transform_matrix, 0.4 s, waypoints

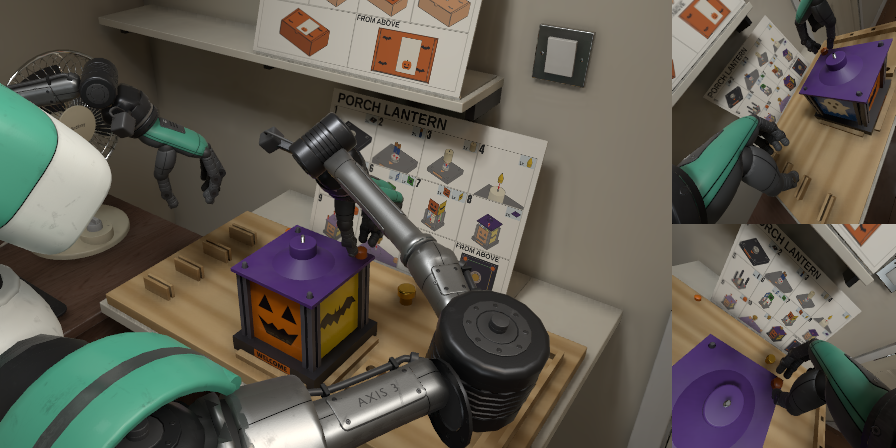R 562 -50 1030, 0 0 -100, 100 -1 0, 22, tips 15 29 124, 23 66 125, 6 66 125, -10 41 61, -21 40 56. L 495 228 1045, 0 1 -100, -84 55 0, 41, tips 15 -19 124, 21 -75 126, 4 -75 125, -13 -75 122, -27 -77 109. Base. Camera -119 -508 1556, 69 51 -52, 59 -81 0
right matrix: 0.014 1.000 -0.001 0.562 1.000 -0.014 0.004 -0.050 0.004 -0.001 -1.000 1.030; gripper: 0.022; thumb: 0.015 0.029 0.124; index: 0.023 0.066 0.125; middle: 0.006 0.066 0.125; ring: -0.010 0.041 0.061; little: -0.021 0.040 0.056
left matrix: -0.548 -0.836 0.000 0.495 -0.836 0.548 0.007 0.228 -0.006 0.004 -1.000 1.045; gripper: 0.041; thumb: 0.015 -0.019 0.124; index: 0.021 -0.075 0.126; middle: 0.004 -0.075 0.125; ring: -0.013 -0.075 0.122; little: -0.027 -0.077 0.109
base: 0.000 0.000 0.000

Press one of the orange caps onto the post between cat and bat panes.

right matrix: 0.014 1.000 -0.004 0.562 1.000 -0.014 0.003 -0.050 0.003 -0.004 -1.000 1.030; gripper: 0.011; thumb: 0.015 0.034 0.124; index: 0.023 0.058 0.125; middle: 0.006 0.059 0.125; ring: -0.010 0.040 0.067; little: -0.021 0.040 0.059
left matrix: -0.548 -0.836 0.000 0.495 -0.836 0.548 0.007 0.229 -0.006 0.004 -1.000 1.045; thumb: 0.015 -0.019 0.125; middle: 0.004 -0.074 0.126
